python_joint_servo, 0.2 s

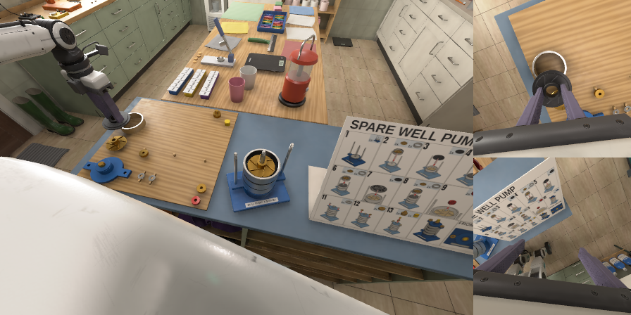R joints 147 70 -115 100 -65 116 -120, 360 -399 1202, 0 0 -100, -48 -88 0, 128. L joints 100 76 -115 64 99 -78 -14, 427 625 912, 0 0 -100, -2 -100 0, 41. Torso joints 399. Base. Head 23 54. Camera 137 28 1358, 54 23 -81, 39 -92 0
right.servo_j([2.571, 1.217, -2.003, 1.750, -1.141, 2.017, -2.086])
right.gripper.move(0.128)
left.servo_j([1.751, 1.320, -2.009, 1.111, 1.731, -1.353, -0.251])
left.gripper.move(0.041)
torso.move(0.399)
base.move(0.000, 0.000, 0.000)
head.move(0.398, 0.950)

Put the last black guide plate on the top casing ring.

right.servo_j([2.571, 1.218, -2.003, 1.750, -1.141, 2.017, -2.086])
left.servo_j([1.782, 1.356, -1.991, 1.249, 1.683, -1.379, -0.141])
left.gripper.move(0.032)
head.move(0.397, 0.948)
